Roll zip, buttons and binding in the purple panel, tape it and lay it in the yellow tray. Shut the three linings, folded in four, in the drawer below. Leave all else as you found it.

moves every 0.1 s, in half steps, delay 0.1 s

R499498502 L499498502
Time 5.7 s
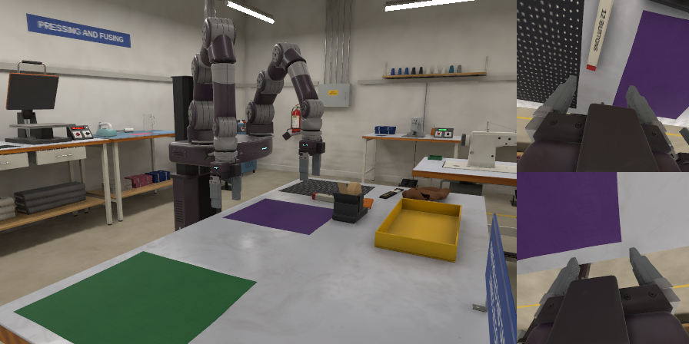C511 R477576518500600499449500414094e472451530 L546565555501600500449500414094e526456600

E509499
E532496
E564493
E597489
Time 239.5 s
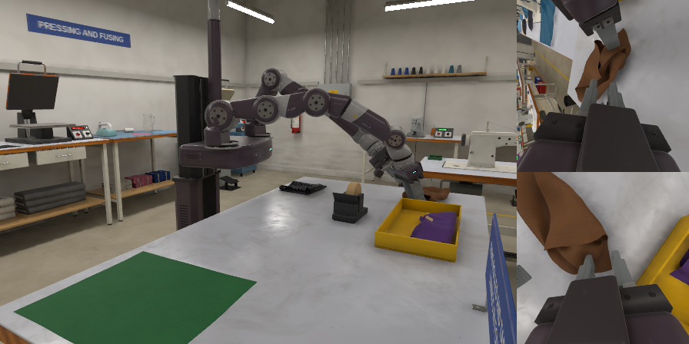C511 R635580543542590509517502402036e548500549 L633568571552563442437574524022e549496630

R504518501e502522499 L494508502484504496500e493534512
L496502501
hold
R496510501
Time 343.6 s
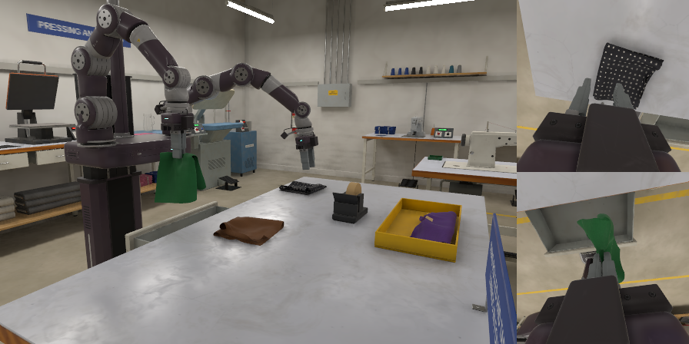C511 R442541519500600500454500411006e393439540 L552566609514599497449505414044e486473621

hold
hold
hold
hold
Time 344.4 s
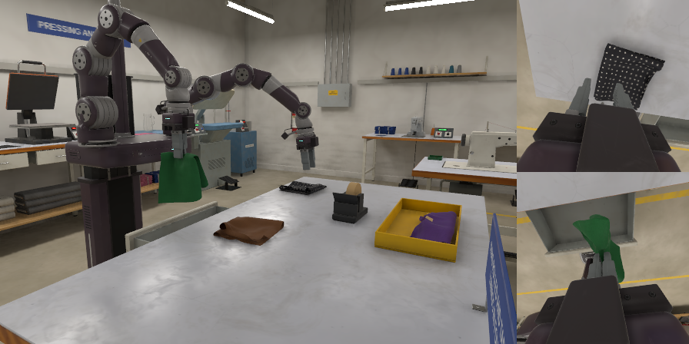C511 R442541520500600500454500411006e393439540 L553566609514599497449504414044e486473621

hold
hold
hold
hold
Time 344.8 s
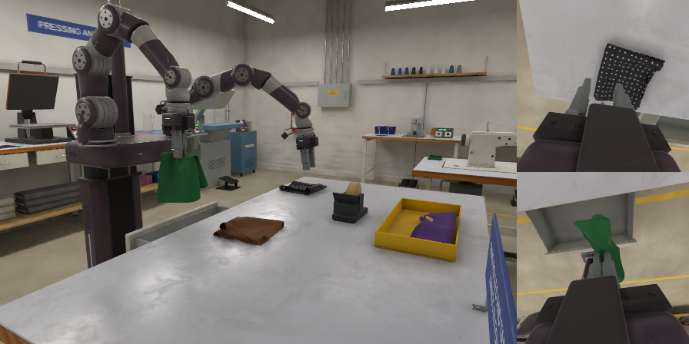C511 R442541520500600500454500411006e393439540 L553566609514599497449505414044e486473621

hold
hold
hold
hold
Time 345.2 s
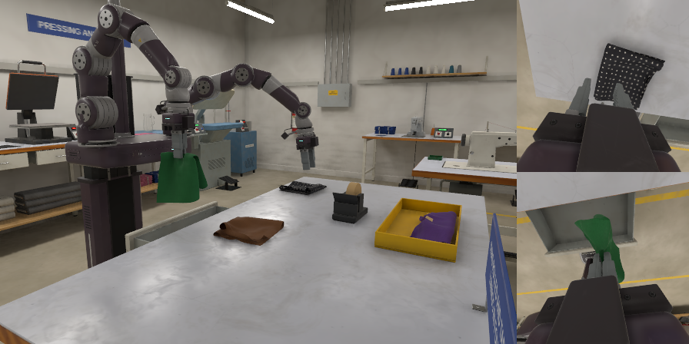C511 R442541520500600500454500411006e393439540 L553566609514599497449505414044e486473621

hold
hold
hold
hold
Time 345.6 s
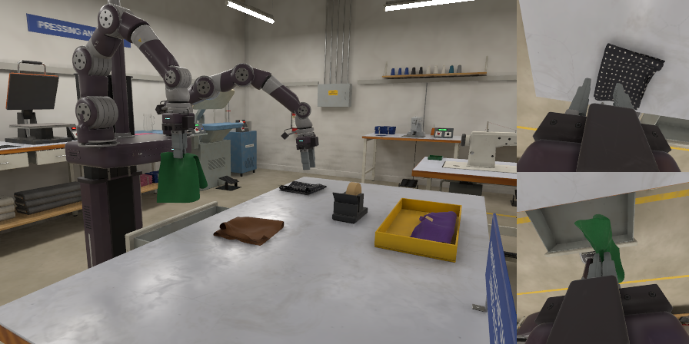C511 R442541520500600500454500411006e393439540 L553566609514599497449505414044e486473621

R518518510505506497500
R538540524510512494500
R545554543514510492500
R540562560514504489500
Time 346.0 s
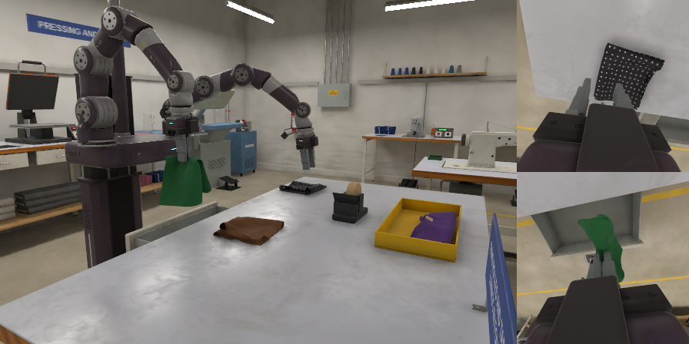C511 R446545522502600504450504414006e397442539 L553566609514599497449505414044e486473621

R538564568516500488500
R537566569516500488500
R536568564516500488500
R534570561516500488500
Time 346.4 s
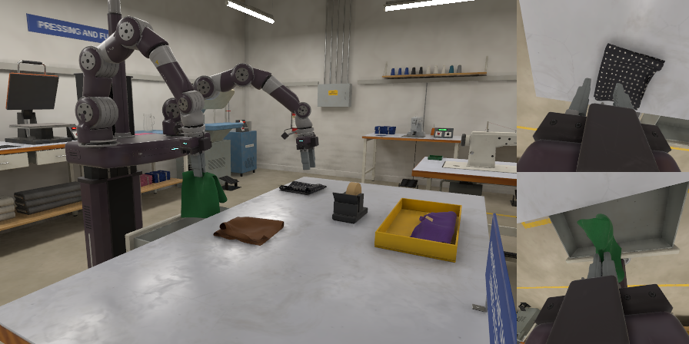C511 R455559536508599515449517416006e408449539 L553566609514599497449505414044e485473621

R531570556516500488500
R526570547515500491500
R519564535512500493500
R511558522508500493500
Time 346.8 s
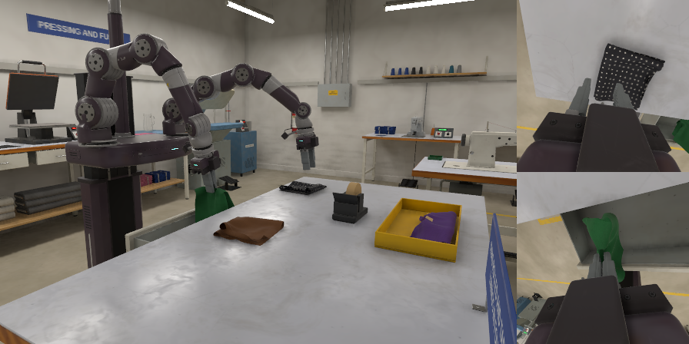C511 R463575548514596526451529418006e417462541 L553566609514599497449505414044e485473621

R500552504506500494500
R490548487
R480544470
R470542455
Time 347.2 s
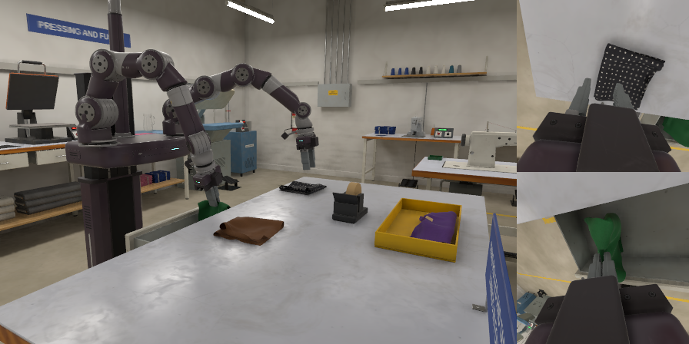C511 R464588550517594530451534420006e421473539 L553566609514599497449504414044e485473621

R464542444
R460544438
R458546434497500499500
R460544438496500500500
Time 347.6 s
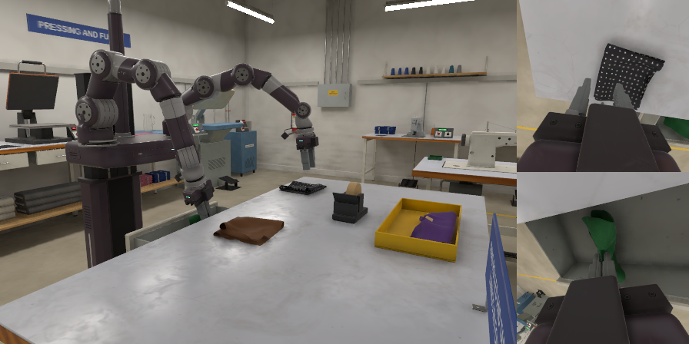C511 R457597538517594530452535420006e419480531 L553566609514599497449504414044e486473621

R475526462
hold
R497498499
R498498501
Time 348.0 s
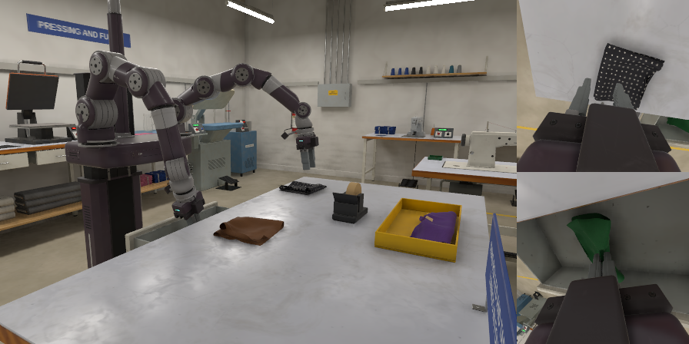C511 R451604529517594529452533419006e417485525 L553566609514599497449505414044e485473621

hold
R492508486497502502500
R475524459494506506500
R465534437489508509500
